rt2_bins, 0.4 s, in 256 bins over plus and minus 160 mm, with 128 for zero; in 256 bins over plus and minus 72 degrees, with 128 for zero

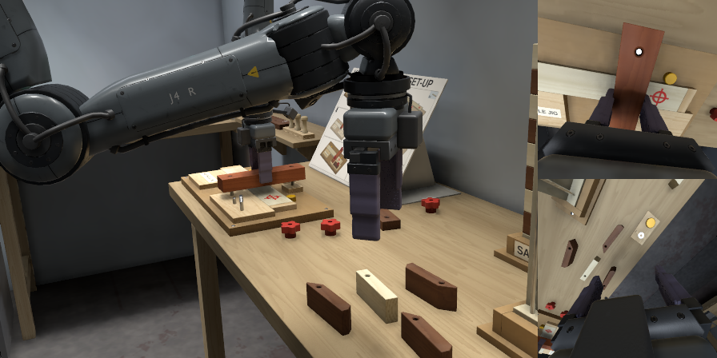R 451 -50 999, 0 0 -100, 0 -100 0, 94. L 36 515 868, 0 0 -100, 70 -72 0, 45. Base. Camera 610 -675 1222, -41 87 -27, 91 41 -6

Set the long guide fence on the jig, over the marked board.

0 128 128 128 128 128 128 0 128 128 120 128 128 128 161 128 128 128
